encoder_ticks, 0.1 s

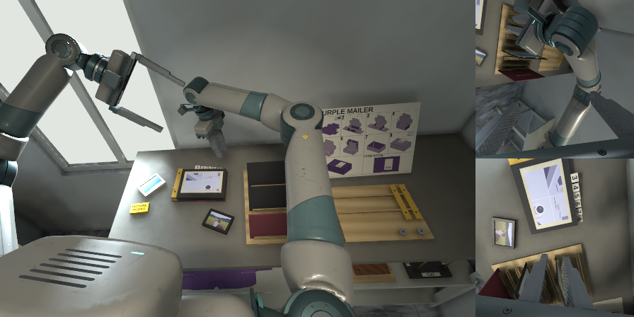R joints 96 17 -94 73 94 -100 -5, 692 -118 220, -7 -17 -98, 87 -50 2, 26. L joints 97 29 -65 82 134 -80 -104, 597 -3 513, -25 -80 -55, 35 -60 72, 126. Torso joints 740. Base. Camera 19 -142 907, 67 -3 -74, -12 -99 -6
3142,2244,977,2877,3119,915,1992,26,3147,2379,1313,2976,3577,1141,860,126,740,0,0,2048

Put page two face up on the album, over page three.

3168,2348,964,2970,3111,888,1798,23,3148,2378,1313,2975,3577,1140,860,126,739,0,0,2048
